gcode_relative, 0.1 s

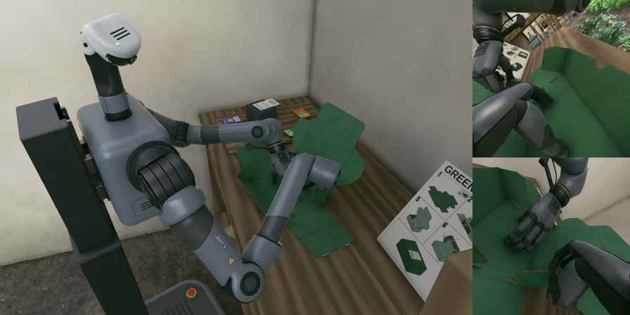R 575 -207 898, 37 -3 -93, 44 88 15, 0, tips 15 37 107, 24 50 109, 6 44 64, -13 42 57. L 512 -77 838, 1 -1 -100, 7 100 -1, 83, tips 17 3 124, 28 -96 125, 6 -98 125, -17 -97 121. Base. Camera -70 -776 1613, 41 71 -57, 84 -53 -6

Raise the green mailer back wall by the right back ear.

T2 G91 G1 X0.0 Y0.0 Z0.0 A0.0 B0.0 C0.0 S68.4
T2 M100 (middle) 0.0 1.4 0.2
